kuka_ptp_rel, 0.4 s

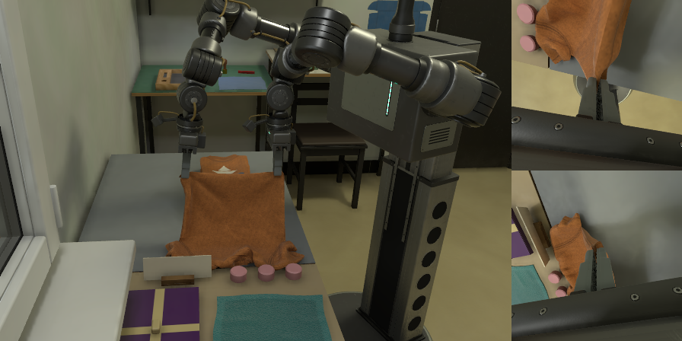R joints 112 15 -127 90 -55 15 8, 602 -157 201, 13 3 -99, -38 -92 -8, 3. L joints 114 -16 -109 106 -64 16 9, 372 -62 202, 3 8 -100, -38 -92 -8, 4. Torso joints 730. Base. Camera 1012 947 770, -45 -78 -43, -88 48 3

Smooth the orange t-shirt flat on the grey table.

R: PTP_REL {A1 1.19, A2 -0.78, A3 0.74, A4 -0.83, A5 -1.03, A6 1.63, A7 0.05}
R: GRIP(0.1)
L: PTP_REL {A1 1.54, A2 1.54, A3 1.18, A4 1.07, A5 -0.57, A6 1.36, A7 -0.31}
L: GRIP(6.2)
